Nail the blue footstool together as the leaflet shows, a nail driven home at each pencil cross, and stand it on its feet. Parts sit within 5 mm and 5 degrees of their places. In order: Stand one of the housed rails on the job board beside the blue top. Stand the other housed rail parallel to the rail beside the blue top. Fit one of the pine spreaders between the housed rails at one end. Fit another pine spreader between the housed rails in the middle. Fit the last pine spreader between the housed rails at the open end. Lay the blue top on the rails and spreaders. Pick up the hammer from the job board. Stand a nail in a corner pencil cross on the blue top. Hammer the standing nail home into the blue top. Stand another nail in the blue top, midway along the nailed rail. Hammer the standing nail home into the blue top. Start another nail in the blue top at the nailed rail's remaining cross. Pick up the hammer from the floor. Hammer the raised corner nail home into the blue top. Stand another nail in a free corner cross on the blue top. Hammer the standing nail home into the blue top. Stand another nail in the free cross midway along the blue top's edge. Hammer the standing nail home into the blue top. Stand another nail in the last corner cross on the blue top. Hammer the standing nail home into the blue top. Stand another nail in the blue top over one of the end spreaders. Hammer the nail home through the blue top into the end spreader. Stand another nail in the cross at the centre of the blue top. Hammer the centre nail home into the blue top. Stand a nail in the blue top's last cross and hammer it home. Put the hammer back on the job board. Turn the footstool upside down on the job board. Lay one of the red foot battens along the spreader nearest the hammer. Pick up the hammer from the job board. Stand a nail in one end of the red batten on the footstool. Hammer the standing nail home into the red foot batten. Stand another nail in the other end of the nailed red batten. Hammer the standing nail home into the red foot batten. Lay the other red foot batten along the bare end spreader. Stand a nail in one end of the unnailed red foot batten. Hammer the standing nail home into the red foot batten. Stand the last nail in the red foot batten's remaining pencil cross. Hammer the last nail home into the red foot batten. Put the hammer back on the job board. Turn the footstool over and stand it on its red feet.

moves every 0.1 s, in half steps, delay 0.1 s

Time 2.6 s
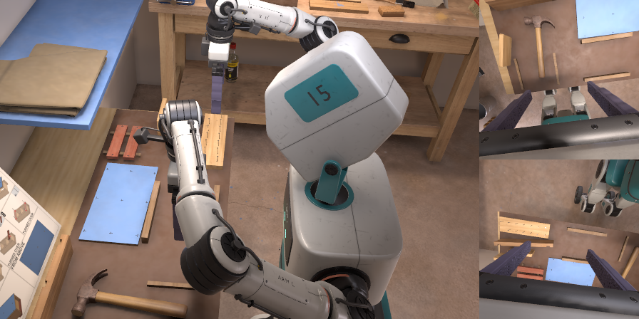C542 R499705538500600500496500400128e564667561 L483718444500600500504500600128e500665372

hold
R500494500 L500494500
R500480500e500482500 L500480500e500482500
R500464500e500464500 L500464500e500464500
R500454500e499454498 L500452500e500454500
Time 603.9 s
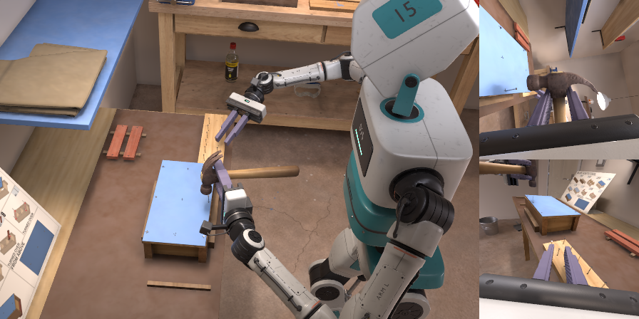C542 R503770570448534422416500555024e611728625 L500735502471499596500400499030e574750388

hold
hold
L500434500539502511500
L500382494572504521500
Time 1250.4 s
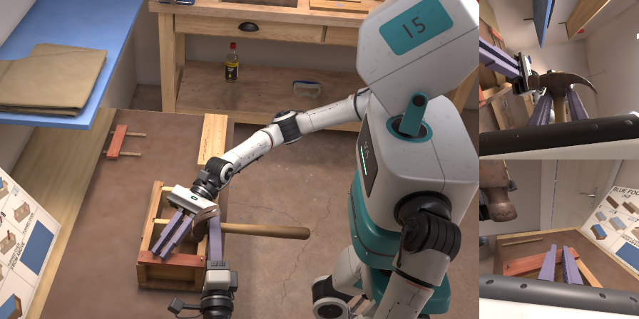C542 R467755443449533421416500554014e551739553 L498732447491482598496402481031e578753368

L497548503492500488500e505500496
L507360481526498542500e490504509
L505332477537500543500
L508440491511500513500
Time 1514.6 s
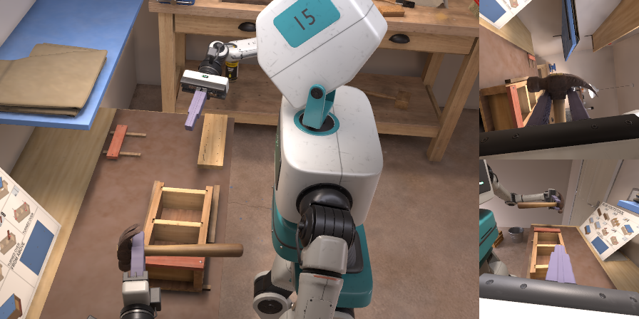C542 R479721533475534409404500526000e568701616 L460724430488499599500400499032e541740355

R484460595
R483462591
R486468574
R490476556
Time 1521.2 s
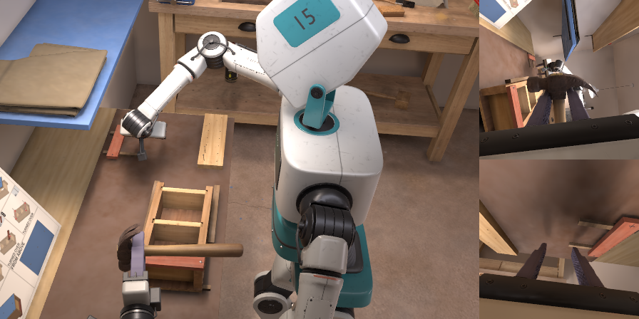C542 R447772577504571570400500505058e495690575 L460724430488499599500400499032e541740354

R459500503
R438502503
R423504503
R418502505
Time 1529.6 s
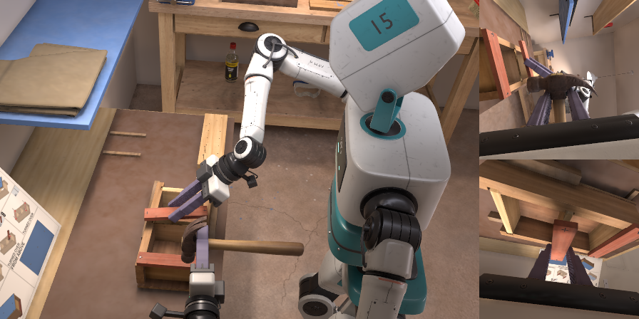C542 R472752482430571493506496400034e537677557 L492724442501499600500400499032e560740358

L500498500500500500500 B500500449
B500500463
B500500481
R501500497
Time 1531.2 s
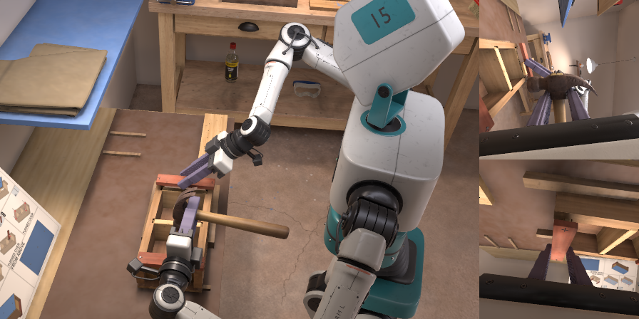C542 R476756509430571502493496400034e550679572 L488725458515500599500400500032e547740365

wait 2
R498512501501500502500
R494524500
R494522500
R497514499
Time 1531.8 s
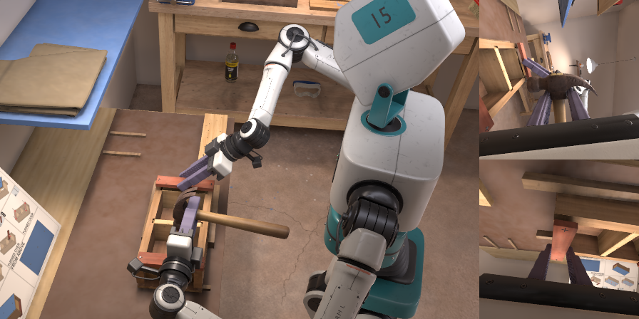C542 R475759509429570503493497400034e549681571 L488725458515500599500400500032e547740365

R500510500
R500510500500500500518
hold
hold
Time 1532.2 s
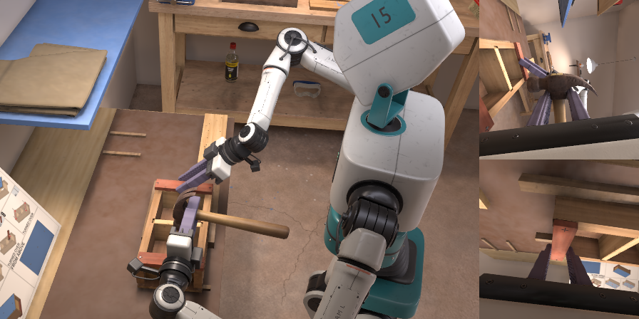C542 R475761509429570503493497400034e548683571 L488725458515500599500400500032e547740365

hold
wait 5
R502500499500500500460
R502500499500500500460
R500500500500500500460
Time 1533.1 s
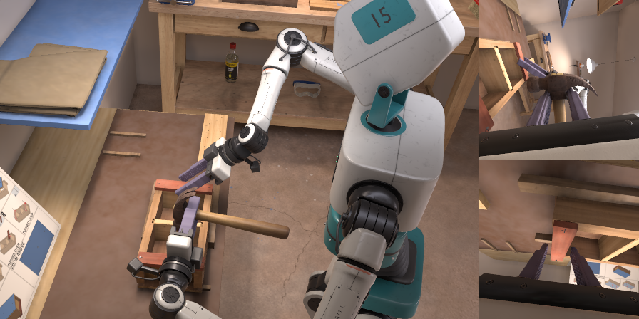C542 R475761509429570503493497400052e548683571 L488725458515500599500400500032e547740365

hold
R500500500500500500464
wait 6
R502496499
R502492499
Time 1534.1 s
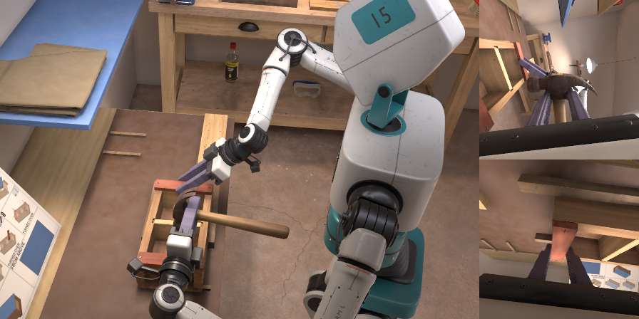C542 R475761509429570503493497400034e548683571 L488725458515500599500400500032e547740365

R503488501
R505488503
R503490501
hold
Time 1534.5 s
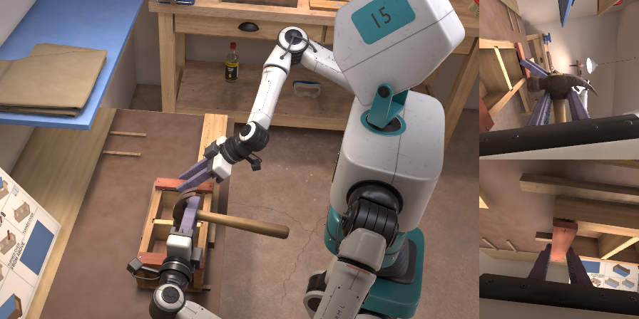C542 R476759509429571503493497400034e549681571 L488725458515500599500400500032e547740365

hold
hold
hold
R500506500
R500514500
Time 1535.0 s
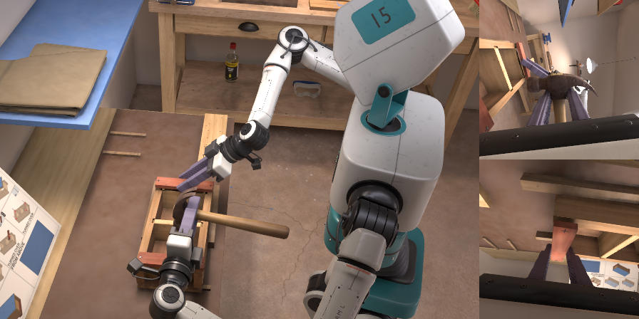C542 R475760509429571503493497400034e549681571 L488725458515500599500400500032e547740365

R500514500
R500510500500500500518
hold
hold
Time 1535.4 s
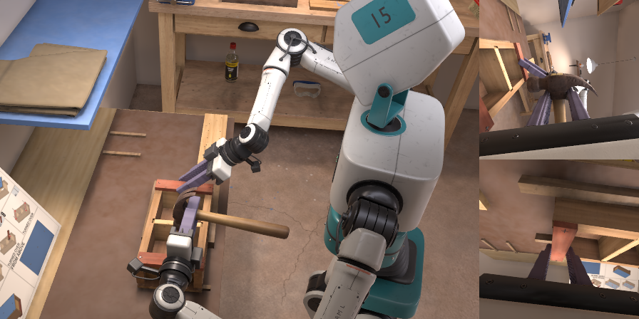C542 R475761509429570503493497400034e548683571 L488725458515500599500400500032e547740365

hold
hold
hold
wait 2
R501480502
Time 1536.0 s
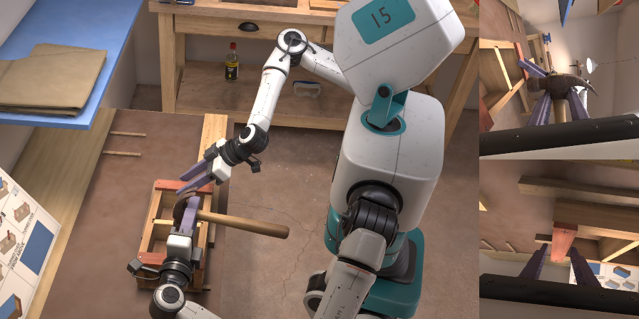C542 R475762509429571503493497400052e548683571 L488725458515500599500400500032e547740365

R501456504
R502440518
R503436530
R503442535
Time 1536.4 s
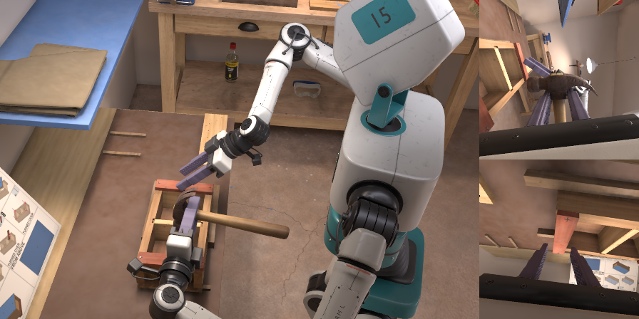C542 R475752512429570503493497400052e552676575 L488725458515500599500400500032e547740365

R501454529
R500476515
hold
R500500500
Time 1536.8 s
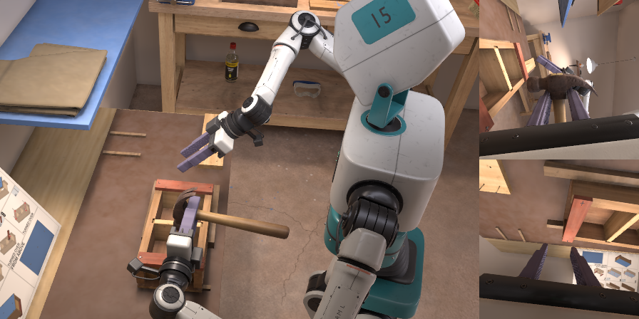C542 R476745517429571502493497400052e556673578 L488725458515500599500400500032e547740365

hold
B500500501
B497500511
B491500527
R501498497 L503496497 B485499544
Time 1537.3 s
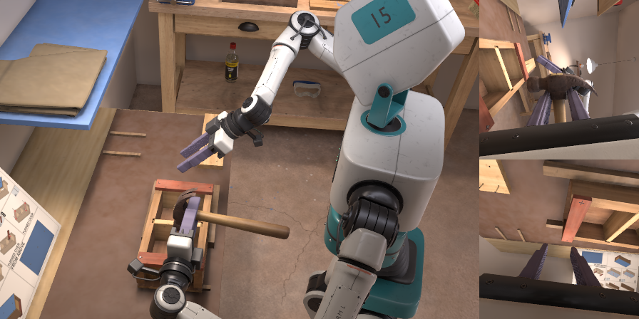C542 R475745514429571501495497400052e553673576 L489725455512500599500400500032e553740362

L505496494 B481499556
R501498497 B479499561
B480499558
B484499548
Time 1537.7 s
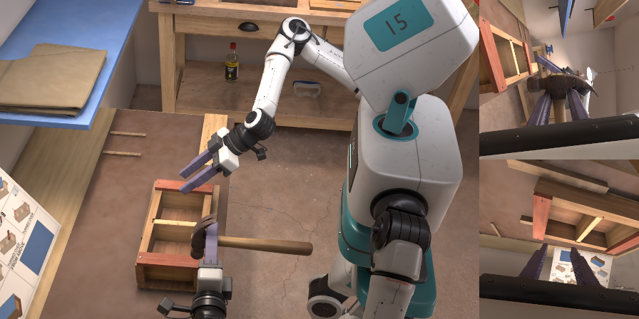C542 R479745488430571489512497401052e545673562 L503725433495500600500400500032e582740352

B489500533
R499500504 B496500515
R499500504 L497498505
hold
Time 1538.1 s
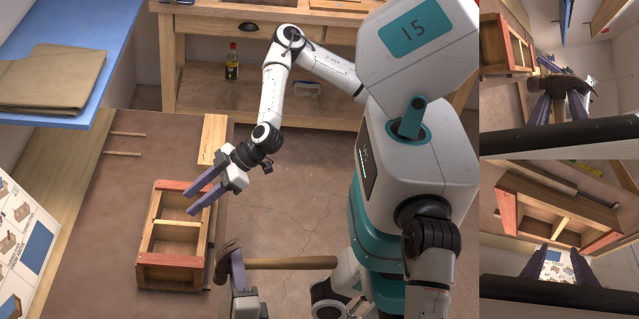C542 R482744476431571484520497402052e542673558 L511725423487500599500400500032e592740349

hold
hold
hold
hold
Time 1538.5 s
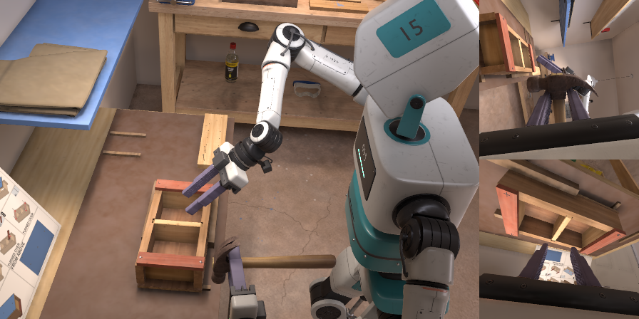C542 R482744477431571484520497402052e542673558 L510725424487500599500400500032e592740350

R502502512494504495500 L500500500
R505504523487510492500
R506506534479514488500
R507508542476516483500
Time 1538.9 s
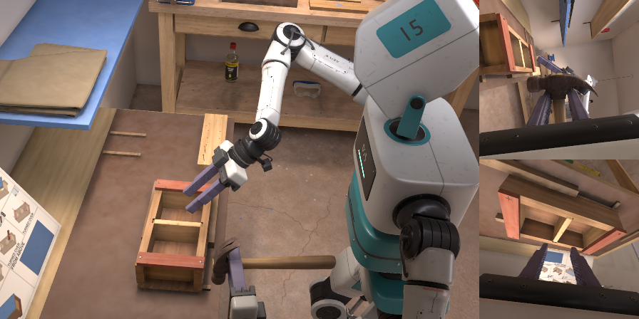C542 R483745480433572482515490402052e544675564 L510725424487500599500400500032e592740350

R508508546475518481500
R508508546473518481500
R508508544473518481500
R508508546473520481500
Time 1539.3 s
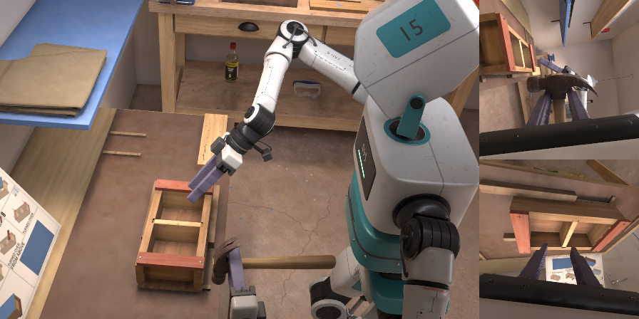C542 R484747490441577475499469405052e550679577 L510725424487500599500400500032e592740350

R510508545473520481500
R508508546475518481500
R508508544475518481500
R508506544473518481500
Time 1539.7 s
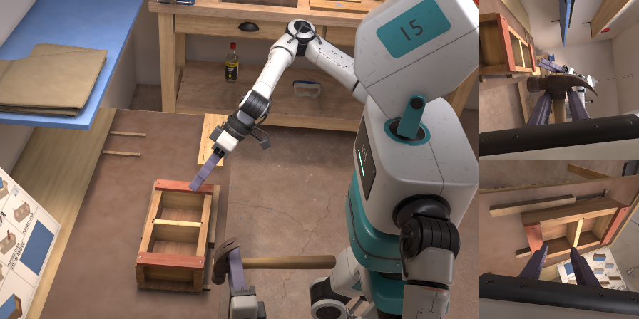C542 R486749500448579468480453414052e558684588 L510725424487500599500400500032e592740350

R508506544473518481500
R508506544474520483500e541514537
R506506544474520483500
R506506546475518481500
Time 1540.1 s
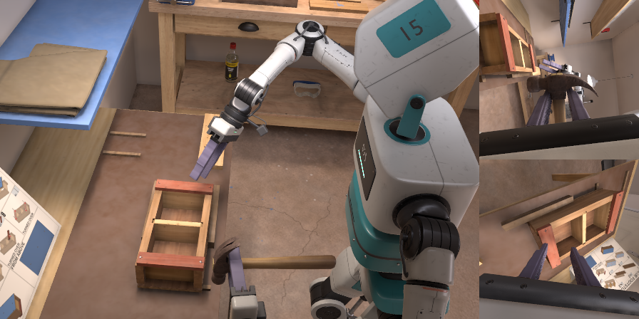C542 R487750509454578459461440430052e567688596 L510725424487500599500400500032e592740350

R506506546475518481500
R508506544473518481500
R508504544473518481500
R506504544473518481497
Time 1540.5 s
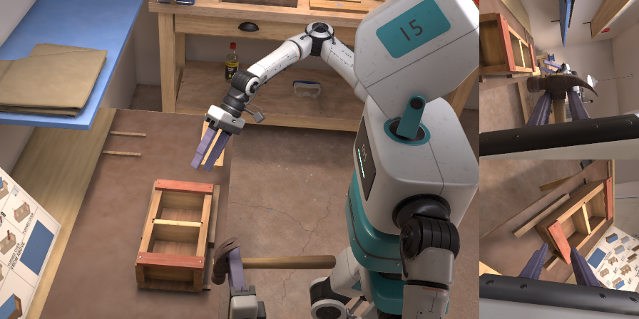C542 R489751519459576449444435449052e575693602 L510725424487500599500400500032e592740350

R506504544473518481500
R506506544473520481494
R506504544475520481500
R506504544475518481497
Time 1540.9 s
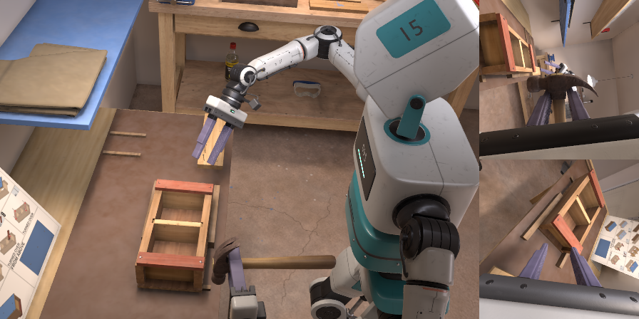C542 R490752529461570440428436472046e583697606 L510725424487500599500400500032e592740350

R506504544474518483500
R506504544474518483497
R506504544473518481500
R504504545473518481497
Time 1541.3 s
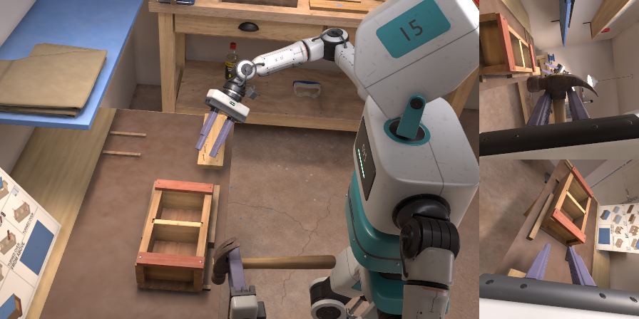C542 R491753539461563432418443494040e588700608 L510725424487500599500400500032e592740350

R504504547473520481500
R504502545473520481497
R504504545475518481500
R504504545476518483497
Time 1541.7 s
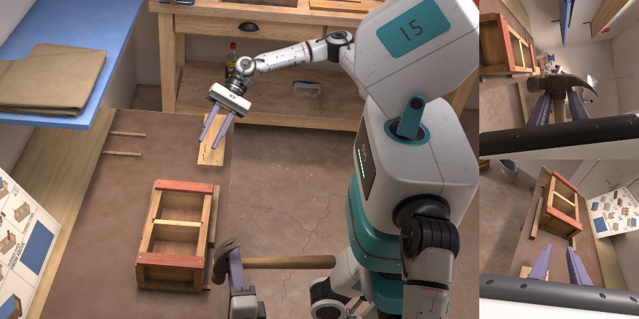C542 R492754549459554426411457517034e592702609 L510725424487500599500400500032e592740350

R504504547474518483500
R504502547473520481497
R502502547473520481500
R502504547473518481497
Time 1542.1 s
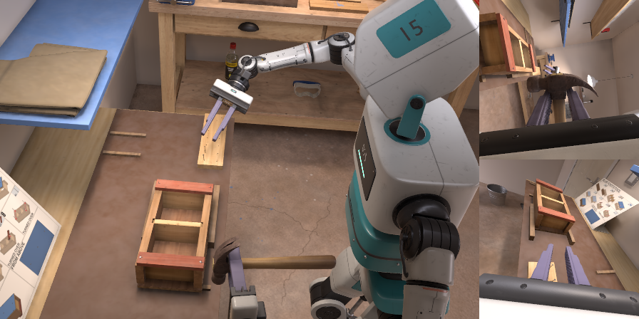C542 R493754559455545422411475537028e595703609 L510725424487500599500400500032e592740350

R502506547476518483500
R503512543476518483500e498500501
R503532535481514487500
R501550523487508492500
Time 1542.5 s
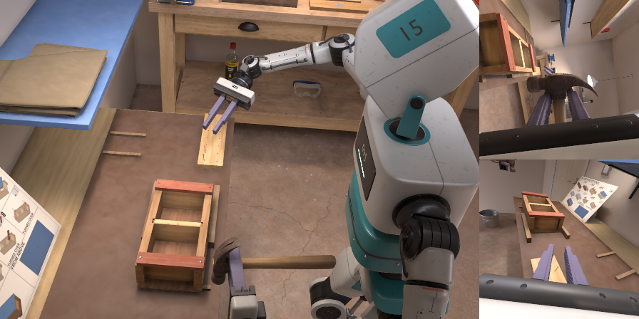C542 R493757569450536421415495552025e595704609 L510725424487500599500400500032e592740350

R501564510
R501558504497502499500
R500536500
hold
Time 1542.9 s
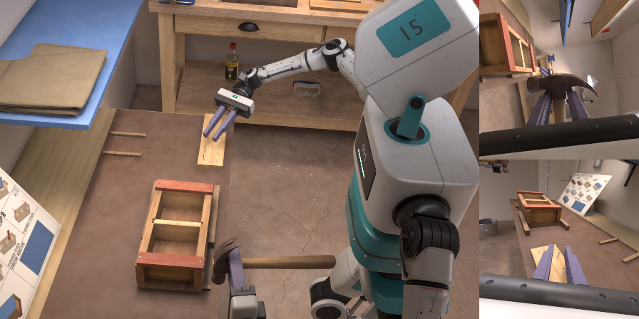C542 R493769571449534421416501554025e590709607 L510725424487500599500400500032e592740350

R500500500
hold
hold
hold
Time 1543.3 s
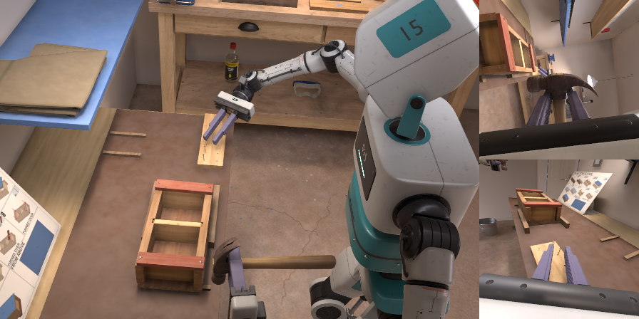C542 R493770571449534421416500554025e590709607 L510725424487500599500400500032e592740350

R493514492502500499494
R486528483502500499493
R485526480
R488516481
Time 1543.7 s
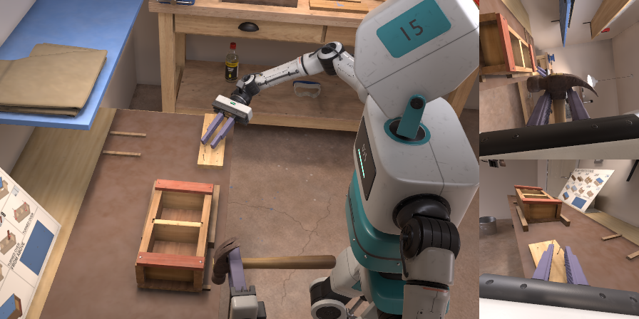C542 R491774568449535421416500554025e588711606 L510725424487500599500400500032e592740350

R493508490
R499502496
hold
R500500500500500500482
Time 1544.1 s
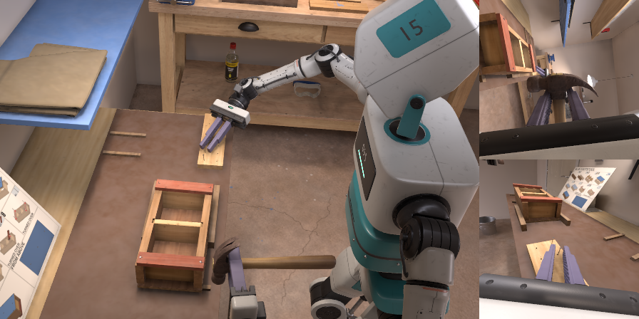C542 R490775567449535421416500554018e587712606 L510725424487500599500400500032e592740350

R500500500
hold
hold
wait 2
L498498528
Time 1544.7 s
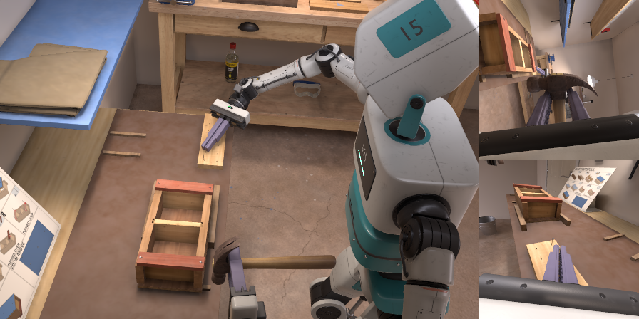C542 R490775567449535421416500554003e587712606 L510725424487500599500400500032e592740350

L495498558500502500500
L494498586500504500500
L492500601
L493500609500502500500
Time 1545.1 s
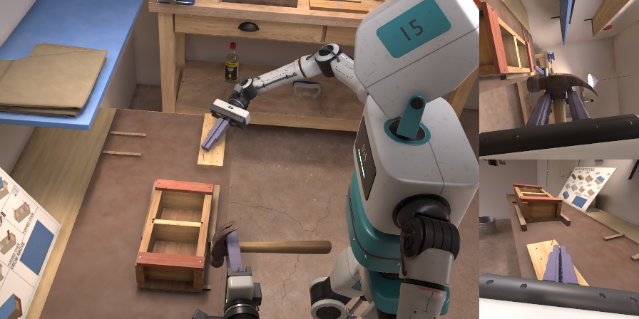C542 R490775567449535421416500554003e587712606 L508725441489500599500400500032e586744354

L491500612500504500500
L490500614500504500500e446518542
L492500614500504500500e446516547
L491500612e445516553
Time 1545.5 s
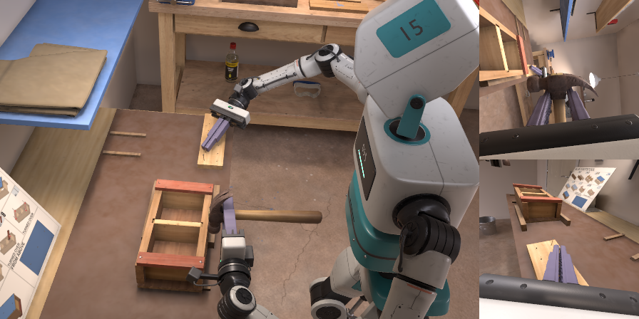C542 R490775567449535421416500554003e587712606 L506726465493500600499400500032e574749364

L490500612501502502500e445514559
L490500614501504502500
L492500614500504500500
L491500612
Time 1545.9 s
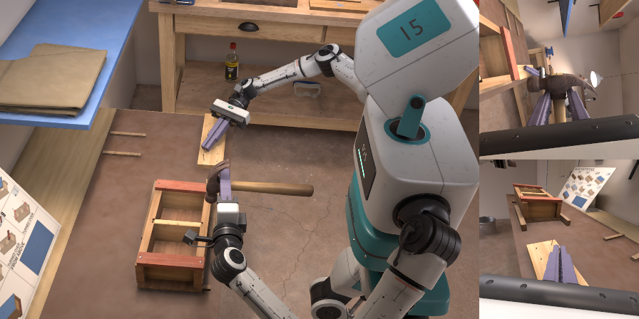C542 R490775567449535421416500554003e587712606 L504727490496500600500400500032e562751378

L492500607500502500500
L493500590500504500500
L495500569
R501496497 L497498537
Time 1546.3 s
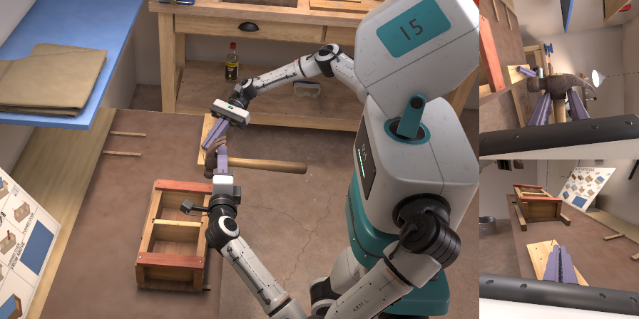C542 R490775567449534421416500554003e587712606 L502727510498500600500400500032e554752392

R501490496501500502500 L500498513
R501472496
R499454496
R499436492
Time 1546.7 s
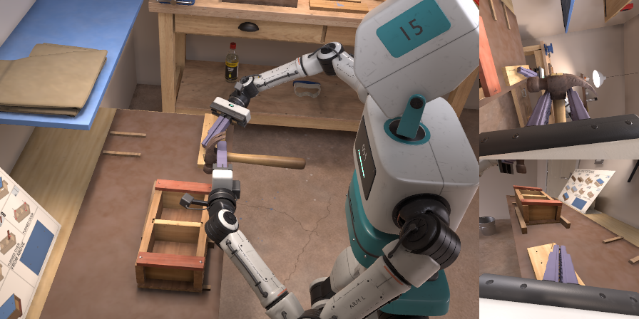C542 R490769566449534421416499554003e589709607 L502727511498500600500400500032e554752393

R501426483
R503418470
R503422457
R504448432
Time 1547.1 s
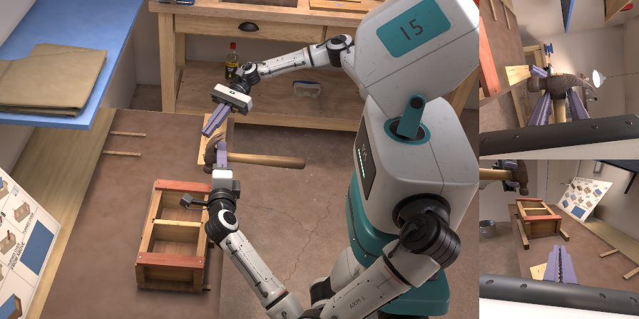C542 R490753560449535421416499554003e595703609 L502727511498500600500400500032e554752393

R503478409
R503496398
R505502396e482496497
R505502396
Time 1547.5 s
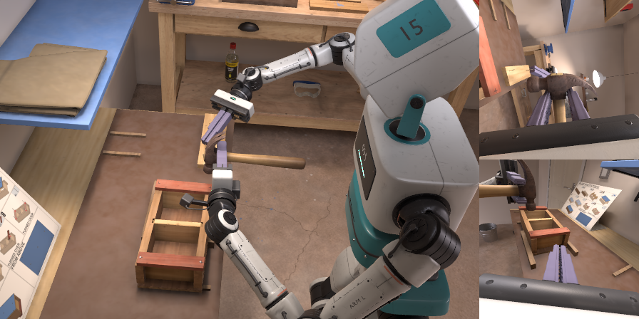C542 R491750539449534421416499554003e594703609 L502727511498500600500400500032e554752393

R503502398
R504502415
R505500437
R502500468
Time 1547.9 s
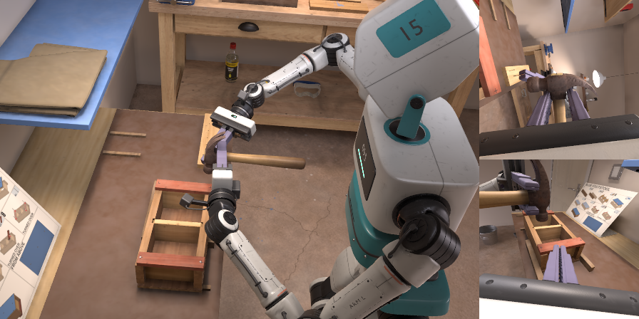C542 R491751520449534421416499554003e589703608 L502727511498500600500400500032e554752393

R501500489
hold
hold
R509502476500500500505
R518506452
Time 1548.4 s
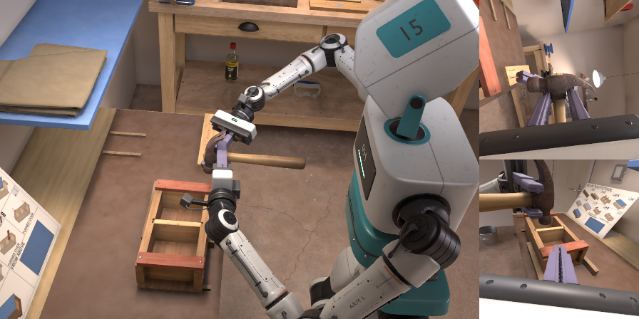C542 R492751518449534421416499554003e587704607 L502727511498500600500400500032e554752393

R522508445499500498500
R519508454
R510506474
R503506491
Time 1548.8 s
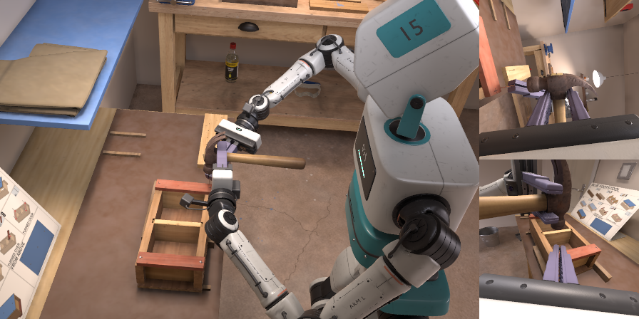C542 R496752508449534421416500554003e584704606 L502727511498500600500400500032e554752393

R502504499500498500500
R503504501
R503510501
R501514502
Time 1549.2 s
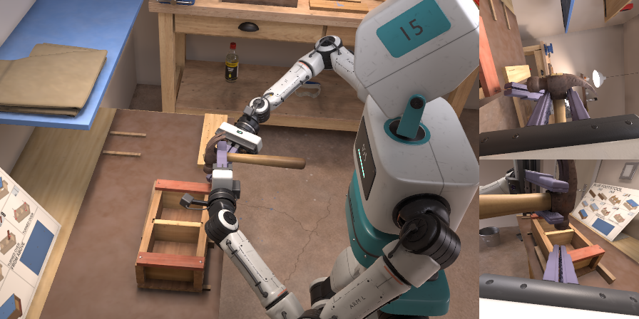C542 R496753507450534420416500554003e585705606 L502727511498500600500400500032e554752393

R501518504
R501520502
R501520502501500497505
R503522501
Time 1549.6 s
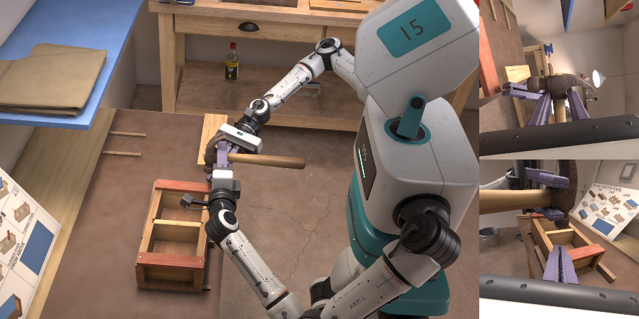C542 R496755507450533420415500553004e585707606 L502727511498500600500400500032e554752393

R501518502502500499505
R501514502
R500512500
R501514502501502497505
